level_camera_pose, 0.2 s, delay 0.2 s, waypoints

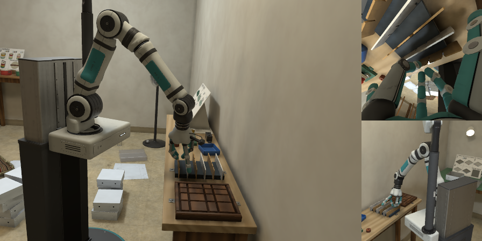R 29 475 1133, 0 96 27, -100 1 -3, 13, tips 0 -14 147, 112 -36 129, 9 11 147, -9 11 147, -112 -36 129. Base. Camera 551, 2 27 96, 100 -7 0
R507619533500596527400501497013t500500500i500500500m500500500r500500500l500500500 B500500500

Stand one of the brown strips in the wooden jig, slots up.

R507625533499596527400500497013m500501500r500501500
